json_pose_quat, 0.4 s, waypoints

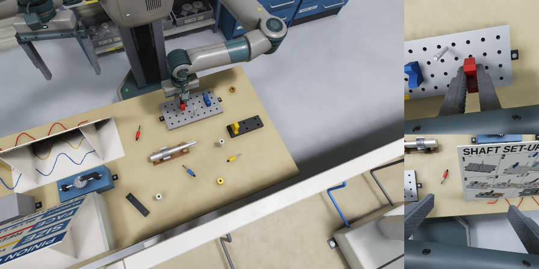R 427 -296 352, 23 -6 -97, -23 -97 0, 128. L 498 10 77, 0 0 -100, -3 -100 0, 17. Camera 960 -148 942, -32 20 -93, 40 92 6
{"right": {"position": [0.427, -0.296, 0.352], "rotation": [0.015, 0.986, -0.114, 0.121], "gripper": 0.128}, "left": {"position": [0.498, 0.010, 0.077], "rotation": [0.000, -1.000, 0.017, -0.001], "gripper": 0.017}}

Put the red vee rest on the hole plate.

{"left": {"position": [0.498, 0.009, 0.059], "rotation": [-0.002, -1.000, 0.018, -0.002], "gripper": 0.000}}
